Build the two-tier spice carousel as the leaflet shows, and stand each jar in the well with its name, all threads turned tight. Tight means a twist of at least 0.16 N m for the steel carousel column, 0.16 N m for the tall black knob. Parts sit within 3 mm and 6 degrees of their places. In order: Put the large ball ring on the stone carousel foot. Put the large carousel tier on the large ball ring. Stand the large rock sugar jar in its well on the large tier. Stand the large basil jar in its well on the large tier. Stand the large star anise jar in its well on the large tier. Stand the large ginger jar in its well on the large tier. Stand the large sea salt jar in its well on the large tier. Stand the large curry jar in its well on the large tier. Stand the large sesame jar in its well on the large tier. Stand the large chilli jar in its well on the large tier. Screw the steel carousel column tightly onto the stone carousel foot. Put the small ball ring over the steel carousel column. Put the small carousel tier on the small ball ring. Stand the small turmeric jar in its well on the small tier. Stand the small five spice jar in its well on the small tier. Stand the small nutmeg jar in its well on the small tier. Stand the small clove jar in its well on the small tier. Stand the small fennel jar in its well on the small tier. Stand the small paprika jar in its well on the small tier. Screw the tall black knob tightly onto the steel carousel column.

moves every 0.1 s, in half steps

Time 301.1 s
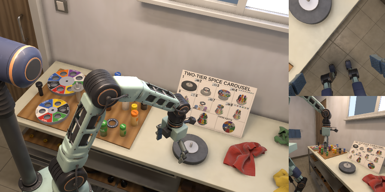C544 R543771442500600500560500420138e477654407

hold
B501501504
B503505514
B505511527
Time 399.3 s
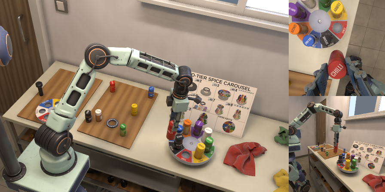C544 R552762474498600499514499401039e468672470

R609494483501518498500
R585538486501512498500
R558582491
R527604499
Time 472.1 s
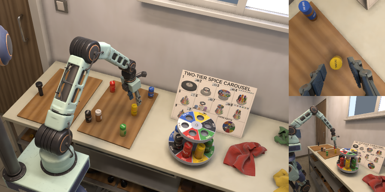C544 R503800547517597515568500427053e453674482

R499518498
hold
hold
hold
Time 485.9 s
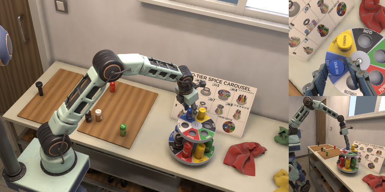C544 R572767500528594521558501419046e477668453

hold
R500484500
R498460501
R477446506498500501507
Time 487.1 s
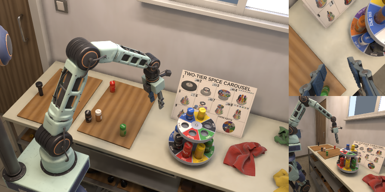C544 R527768513518597514568498426053e456657454

R388540532494492510500
R389540534492490508500
R389540534492490508500
R389540534494492508500
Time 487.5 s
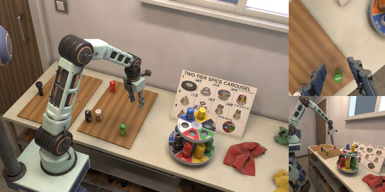C544 R503776520512599510573498431053e450656457

R391540533494492508500
R389542534494490508500
R389540534494490508500
R388540532492492508500
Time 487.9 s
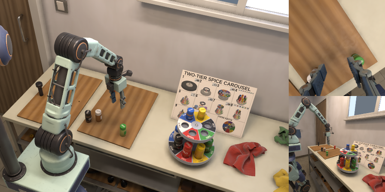C544 R481784526507600506577499436053e445658463

R393538533494492508500
R395542534494490508500
R400548530494490508500
R421554523496494507500
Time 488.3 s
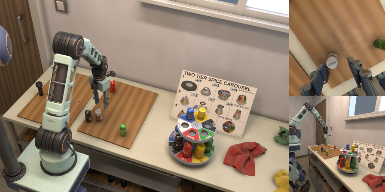C544 R458794533501600500581499441053e440662472

R459554511
R488538503
R498516501
R500502500
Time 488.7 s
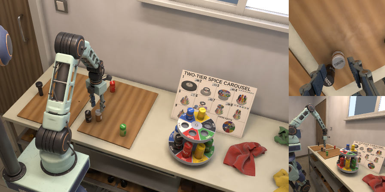C544 R452802535500600500581500442053e440666478

hold
hold
R502520499
R503540497
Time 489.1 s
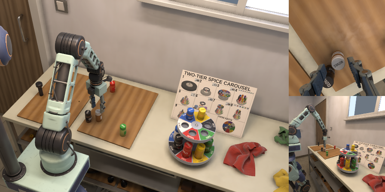C544 R452804534500600500581500442053e440667479

R503546497
R502538499500498500500
R500522500
R500508500
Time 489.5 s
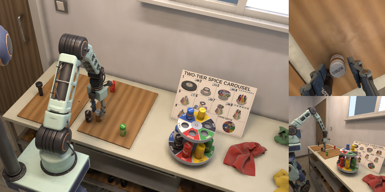C544 R453812534500600499582500442053e442671484

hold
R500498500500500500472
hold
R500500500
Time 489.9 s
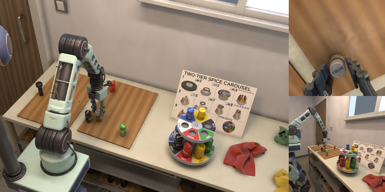C544 R453812534500600500582500442039e442671483

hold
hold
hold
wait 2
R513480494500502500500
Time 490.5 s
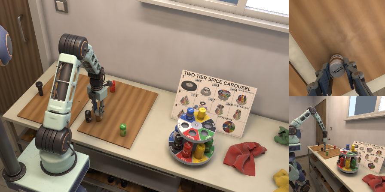C544 R453812534500600499582500442032e442671483

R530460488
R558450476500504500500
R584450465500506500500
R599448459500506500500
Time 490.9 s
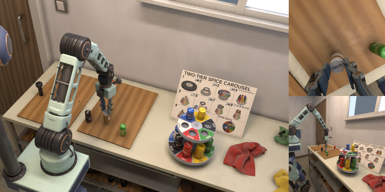C544 R465802529500600500580500440034e446665475

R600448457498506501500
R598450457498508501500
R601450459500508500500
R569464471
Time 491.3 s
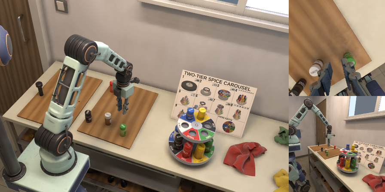C544 R489790519499600501576501435025e453661465

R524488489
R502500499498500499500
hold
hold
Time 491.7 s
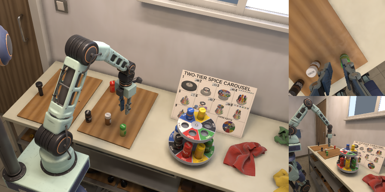C544 R490789519499600500577501436025e453661464

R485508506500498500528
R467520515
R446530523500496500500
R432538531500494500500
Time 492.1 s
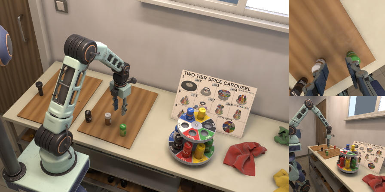C544 R484793521499600500578501437044e452662467

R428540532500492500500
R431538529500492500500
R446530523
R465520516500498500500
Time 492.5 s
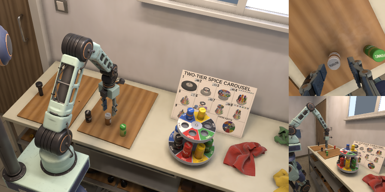C544 R468801528499600499581500441053e448665474

R484510508
hold
hold
hold
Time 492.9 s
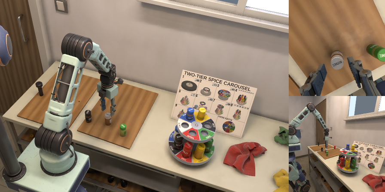C544 R467802529499600499581500441053e447666475

R499520498
R501540498
R501546498
R502538499502500499500
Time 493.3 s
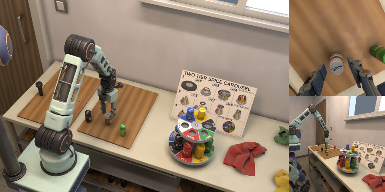C544 R467810528499600499581500441053e449669479

R499524498
hold
hold
R500500500500500500472
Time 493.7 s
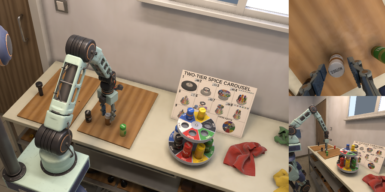C544 R467812528499600500581501441053e449670480

hold
hold
hold
hold
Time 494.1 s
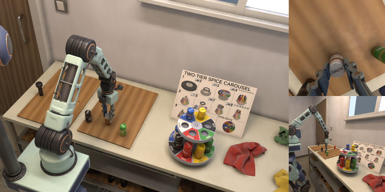C544 R467812528499600500581501441032e449670480

hold
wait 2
R504472499
R511444495
R535428484500502500500
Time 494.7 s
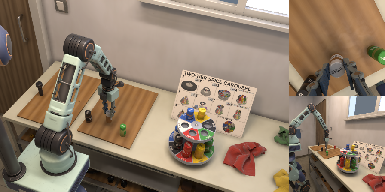C544 R469804527499600500581501441032e449667476

R563426473500504500500
R588430464498506501500
R597442460498508501500
R603446458500508500500
